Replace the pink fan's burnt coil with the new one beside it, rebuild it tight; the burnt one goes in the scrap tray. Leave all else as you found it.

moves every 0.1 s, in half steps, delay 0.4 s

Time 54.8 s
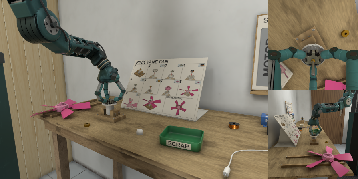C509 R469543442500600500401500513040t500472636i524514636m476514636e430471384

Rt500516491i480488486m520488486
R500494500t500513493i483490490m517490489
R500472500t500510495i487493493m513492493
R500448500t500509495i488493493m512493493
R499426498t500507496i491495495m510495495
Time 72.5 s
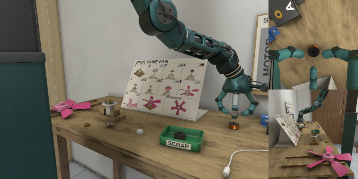C509 R589552405500600500400500503047t500468636i527516636m472516636e516467384

Rt500503500i496498500m504498500
Ri496498500m504498500
Rt500501498i495497497m505497497
Rt500510493i484491489m516491489
Rt500517487i476486479m524486479
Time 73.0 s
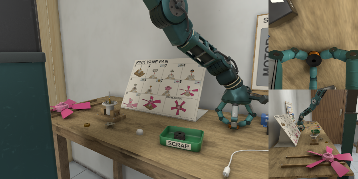C509 R589562405500600500400500503035t500476636i523513636m477513636e524462387

Ri477487481m523487481
Rt500516490i478487483m522487483
R498488501500498500500t500514491i480488485m520488485
R496468501500496500500t500513491i481489486m519489486
R490452503500494500500t500512493i483490488m517490488
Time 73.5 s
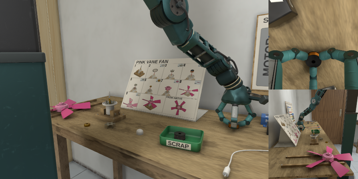C509 R589562405500600500400500503030t500477635i520512635m479512635e524462387

R473440511500490500500t500511493i484490489m516490489
R456434519500486500500t500510494i485491490m515491490
R440432524500482500500i486491490
R426434532500480500500t500509494m514491490
R417438537501480502500i486492491
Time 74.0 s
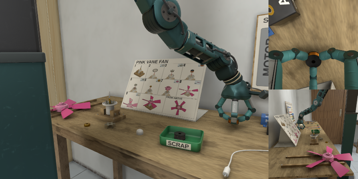C509 R588554406500600500400500500030t500477635i520512635m479512635e512469383

R414442537501480502500
R412446536500480500500
R411448539498482501500
R412448541500482503500
R412450544501480502500
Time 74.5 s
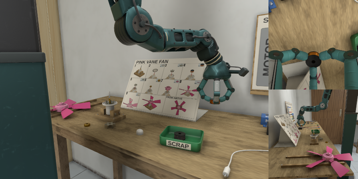C509 R569536414500600500402500482030t500477635i520512635m479512635e492476377

R413456548501480502500
R412460554501482502500
R413466558500482503500
R414472562498480501500
R417478570500480500500
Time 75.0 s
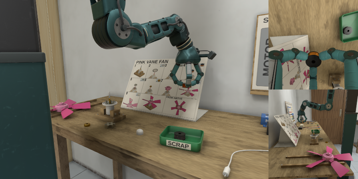C509 R545522424501600500407501464030t500477635i520512635m479512635e482478372

R417484575501480502500
R420490576501480502500
R421494577501480502500
R422498579501482502500
R425500579501482502500
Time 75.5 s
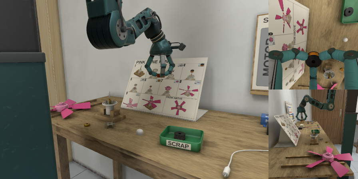C509 R522515441501600499415500448030t500477635i520512635m479512635e481478376

R428506577501482502500
R433514570501482502500i486491490m514491490
R446524555501484502500
R464532536501488502500i486491490m514490490
R484524518501492502500i486491490m514490490
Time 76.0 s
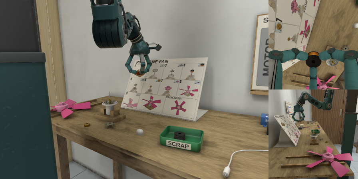C509 R501514462501600500426500433030t500477635i520512635m479512635e480475389

R495510507i486491490m514490490
Ri486490490m514490490
Ri486490490m514490490
Ri486490490m514490490
Ri486490490m514490490
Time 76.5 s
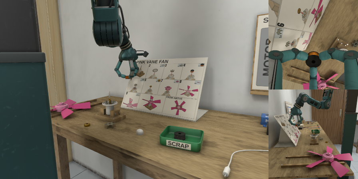C509 R490520473500600499434500425030t500477635i520512635m479512635e478474395

R502498499i486490491m514490490
Ri486490491m514490490
Ri486490491m514490490
Ri487490490m514490490
Ri487490490m514490490
Ri487490490m513490490
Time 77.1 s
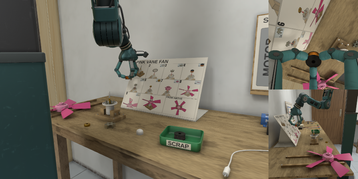C509 R490520473500600500434500425030t500477635i520512635m479512635e478474395

Ri487490491m513490490 B499500498
Ri487490491m514490490 B496500491
Ri487490491m514490490 B490500479
R502498499i487490491m514490490 B484501464
Ri487490491m513490490 B479501452
Ri487490491m513490490 B474501442
Rt500509495i487490491m513490490 B470502435
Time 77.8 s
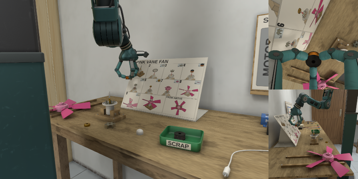C509 R491520472500600500433500426030t500477635i520512635m479512635e477474393

R499500498500502500500i487490491m513490490 B467502428
Ri487490491m513490490 B466502426
R500500500i487490490m513490490 B466503425
Ri487490490m513490490 B467503426
Ri487490491m513490490 B469502432
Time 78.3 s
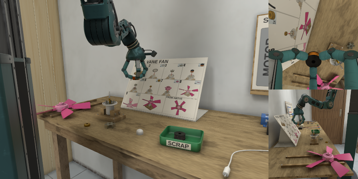C509 R502520457500600500419500442030t500477635i520512635m479512635e472474383

Ri487490491m513490490 B472502441
Ri487490491m513490490 B476502448
Ri487490491m513490490 B481501459
R501500502i487490491m513490490 B487501473
Ri487490491m513489490 B493501485
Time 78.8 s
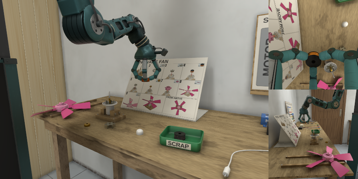C509 R511520435499600500406500466030t500477635i520512635m479512635e462474372

R501500502i487490491m513489490 B494501499
Ri487490491m513489490 B484500516
R498500501499498498500i487490491m513489490 B468500533
R490498503i487490491m513489490 B457499545
Ri487490491m513489490 B454498549
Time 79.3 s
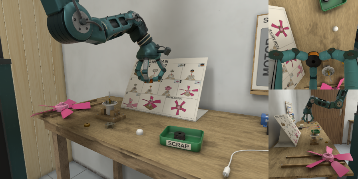C509 R512520426500600500403500477030t500477635i520512635m479512635e457474369

Ri487490491m513489490 B459499544
Ri487490491m513489490 B472499529
Ri488490491m513489490
R520504497i488490491m513489490
Ri488489491m513489490
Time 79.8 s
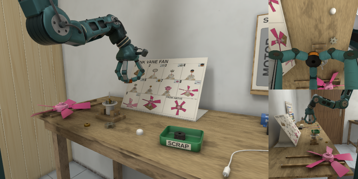C509 R481520438501600500407500464030t500477635i520512635m479512635e433474374

Ri488489491m513489490
Ri488489491m513489490
Ri488489491m513489490
Ri488489491m513489490
Ri488489491m513489490
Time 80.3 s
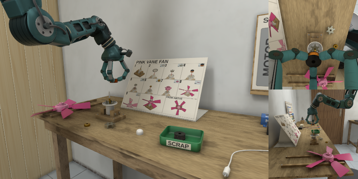C509 R476520440500600500408500461030t500477635i520512635m479512635e430474375

Ri488489491m513489490
Ri488489491m513489490
R497492500500506500500i488489491m513489490
R497472500500528500500i488489491m513489490
R500470500500548500500i488489491m513489490
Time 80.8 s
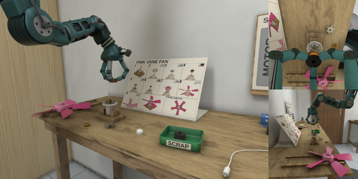C509 R475520440500600500408500461030t500477635i520512635m479512635e430474375

R503512498500558500500i488489491m512489490
R505552496500560500500i488489491m512489490
R503560498500552500500i488489491m512489490
R501544502500538500500i488489491m513489490
R498522501500520500500i488489491m513489490
